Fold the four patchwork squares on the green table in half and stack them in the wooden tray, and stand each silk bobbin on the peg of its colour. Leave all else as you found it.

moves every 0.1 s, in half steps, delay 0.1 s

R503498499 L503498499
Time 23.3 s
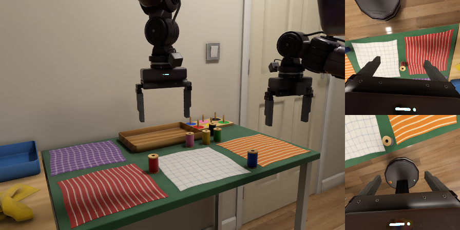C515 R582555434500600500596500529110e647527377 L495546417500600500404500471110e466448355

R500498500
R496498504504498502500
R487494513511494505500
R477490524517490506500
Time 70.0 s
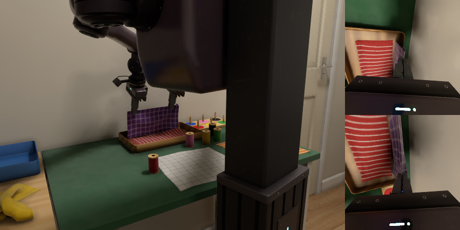C515 R497568548483594530453466581002e575471515 L458568526482594529453466581002e447479438

R512516477 L512516475
R514516476 L512518475
R514516476 L512518475
R512518475 L511518474
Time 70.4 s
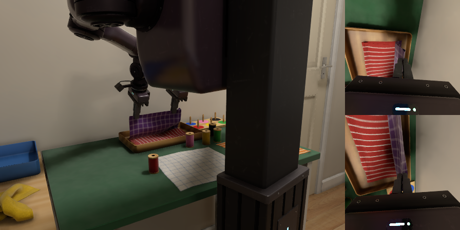C515 R500572544483594530453466581002e578473515 L460572521482594530453465581002e444481437

R512518477 L510518476
R512518477 L512518477
R511518479 L512518477
R512518477 L511520474
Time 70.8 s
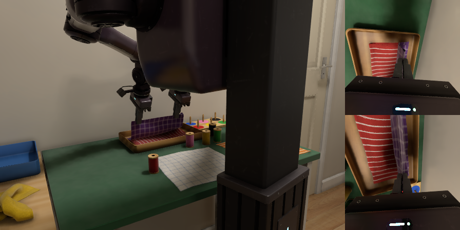C515 R502577539483594530453466581002e579474515 L463576517482594530453465581002e442483436

R512518477 L510520476
R513518478 L512518477
R513518478e507516499 L512518477
R513518478e505516498 L512520477e499506497
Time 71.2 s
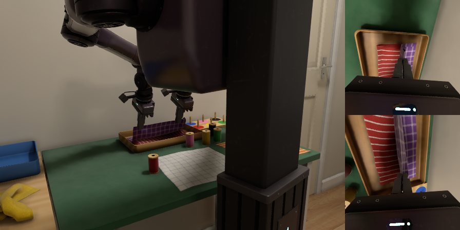C515 R505581535483594530453466581002e581477514 L466581512482594530453465581002e440486435

R512518477e503510499 L510518476
R511518479e501510498 L512516477
R512520477e503512499 L512520475
R512516477500502500500 L510518476
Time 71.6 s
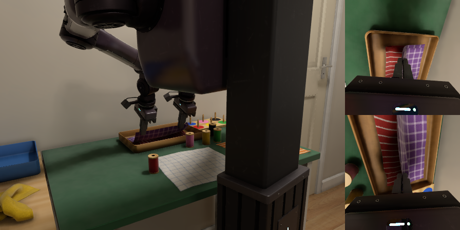C515 R507586530483594530453466581002e583479513 L468585507482594530453466581002e440487434

R512516477 L510518476
R510512480 L510514480
R507508486 L507508486
hold
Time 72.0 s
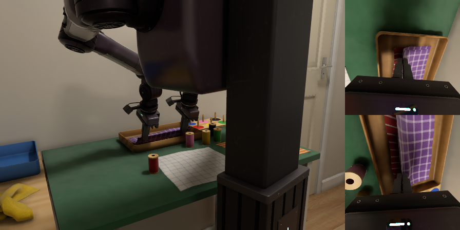C515 R509589526483594530454466582002e584480513 L470589504482594530453465581002e439489433

R502500496
hold
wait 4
L498498499
hold
